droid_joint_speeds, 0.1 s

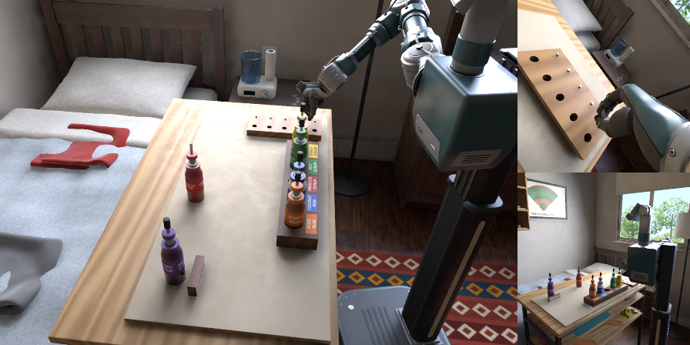R joints 65 109 -102 129 34 -71 120, 258 -506 85, 0 0 -100, 19 -98 0, 7, tips 15 38 124, 23 59 125, 6 60 125, -10 40 60, -21 40 54. Torso joints 719. Base. Camera 630 845 934, -11 -77 -63, -99 13 2

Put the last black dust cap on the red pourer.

[0.08, -0.38, 0.37, 0.11, 0.20, -0.36, -0.25, 1.00, 0.000, 0.000, 0.000, 0.000, 0.000, 0.000, 0.000, 0.000, 0.000, 0.000, 0.000, 0.000, 0.000, 0.000, 0.000, 0.001, 0.000, 0.000, 0.00]
